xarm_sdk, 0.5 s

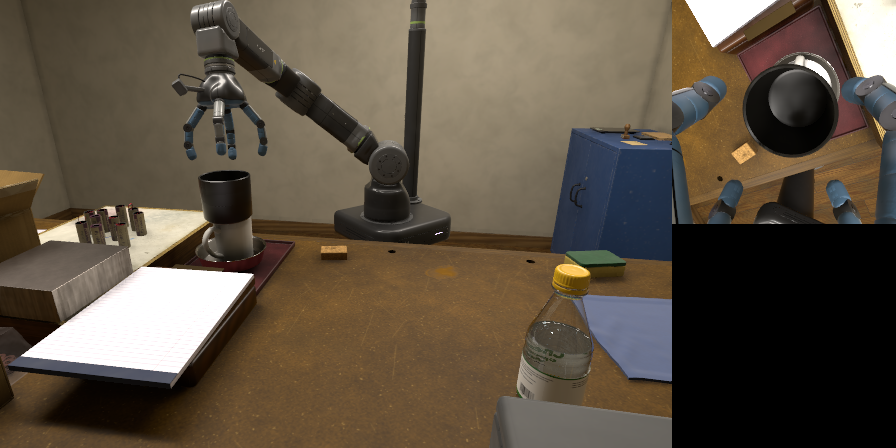R 137 -525 251, 23 -9 -97, -86 44 -24, 124, tips 0 -70 146, 69 1 147, 0 70 147, -69 1 147. Camera 979 -807 404, -79 51 -34, 55 84 -1
arm.set_servo_cartesian([137.0, -525.5, 250.7, -165.9, 1.4, -116.9])
arm.set_gripper_position(700)
arm.move_thumb(0.0, -69.6, 146.4)
arm.move_index(69.0, 1.0, 146.9)
arm.move_middle(-0.1, 70.0, 146.9)
arm.move_ring(-69.0, 0.9, 146.8)

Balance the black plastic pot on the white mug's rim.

arm.set_servo_cartesian([129.0, -498.1, 281.9, -166.0, 1.5, -116.9])
arm.set_gripper_position(704)
arm.move_thumb(0.0, -70.1, 146.4)
arm.move_index(69.7, 1.0, 146.7)
arm.move_middle(-0.1, 69.9, 146.9)
arm.move_ring(-70.1, 0.8, 146.7)
